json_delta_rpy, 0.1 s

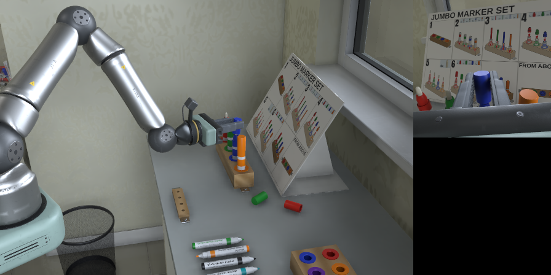R 650 -120 159, 97 -23 -4, -23 -97 0, 22. Base. Camera -209 -1051 763, 56 69 -46, 77 -64 -2

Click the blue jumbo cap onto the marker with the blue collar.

{"arm": {"position": {"x": 0.0, "y": 0.0, "z": -2.0}, "grip": 0.00}}
